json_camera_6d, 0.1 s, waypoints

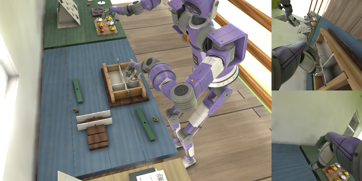R -182 -463 1542, -56 59 58, -75 -66 -5, 67, tips 15 6 124, 23 88 125, 6 88 125, -10 40 66. L -37 -74 1331, -56 65 51, 30 73 -61, 24, tips 15 -27 125, 24 -66 125, 6 -66 125, -10 -40 66. Base. Camera 946, 0 -73 -69
{"right": {"position": [-0.182, -0.463, 1.542], "rotation": [-0.352, 0.466, -0.812, -0.751, -0.658, -0.052], "gripper": 0.067, "thumb": [0.015, 0.006, 0.124], "index": [0.023, 0.088, 0.125], "middle": [0.006, 0.088, 0.125], "ring": [-0.010, 0.040, 0.066]}, "left": {"position": [-0.037, -0.074, 1.331], "rotation": [0.772, 0.188, 0.607, 0.300, 0.734, -0.609], "gripper": 0.024, "thumb": [0.015, -0.027, 0.125], "index": [0.024, -0.066, 0.125], "middle": [0.006, -0.066, 0.125], "ring": [-0.010, -0.040, 0.066]}, "base": [0.000, 0.000, 0.000]}

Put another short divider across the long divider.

{"right": {"position": [-0.182, -0.464, 1.541], "rotation": [-0.352, 0.466, -0.812, -0.751, -0.658, -0.052], "gripper": 0.067, "thumb": [0.015, 0.006, 0.124], "index": [0.023, 0.088, 0.125], "middle": [0.006, 0.088, 0.125], "ring": [-0.010, 0.040, 0.066]}, "left": {"position": [-0.043, -0.074, 1.314], "rotation": [0.772, 0.187, 0.607, 0.300, 0.734, -0.609], "gripper": 0.026, "thumb": [0.015, -0.026, 0.125], "index": [0.024, -0.067, 0.125], "middle": [0.006, -0.067, 0.125], "ring": [-0.010, -0.040, 0.065]}, "base": [0.000, 0.000, 0.000]}
